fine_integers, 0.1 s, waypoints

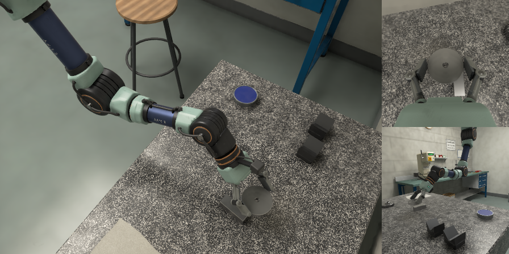R 630 39 76, 74 -12 -67, -16 -99 0, 80. Base. Camera 675 -339 897, -31 47 -82, 83 55 0
63017,3937,7648,28010,-2344,12518,8004,0,0,0

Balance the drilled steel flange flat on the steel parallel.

59784,1702,6408,27976,-2380,12458,7019,-59,1,0
